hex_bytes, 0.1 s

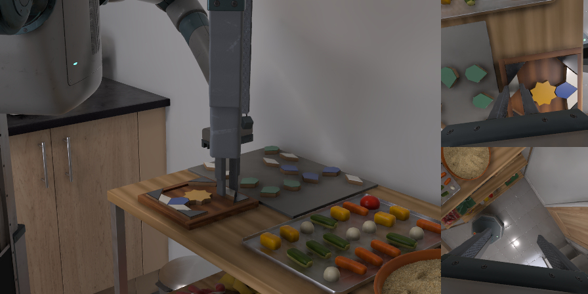R 12 156 549, 0 100 0, -10 0 -100, 128. L 22 595 1459, 0 100 0, -77 0 -64, 29. Base. Camera 1487, 0 32 95, 100 -1 0

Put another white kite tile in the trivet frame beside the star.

800800800800800800000801803805800800800A78800800800
